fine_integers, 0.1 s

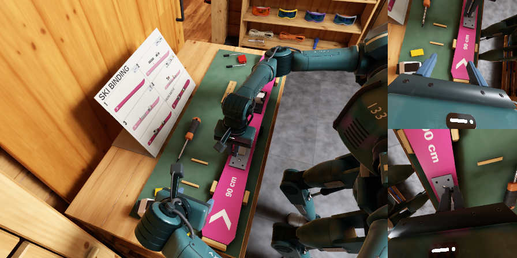R 420 100 86, -1 -1 -100, 100 0 -1, 8. L 463 318 169, -2 -61 -79, -100 4 0, 72. Base. Camera 338 536 745, 28 -57 -77, -93 -36 -7
41996,9980,8576,22176,22241,-190,811,46250,31821,16929,17993,-18706,6175,7205,0,0,0

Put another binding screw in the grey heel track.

41414,11572,7876,22192,22257,-105,536,46285,31788,16959,17991,-18702,6180,7205,-13,-19,-1
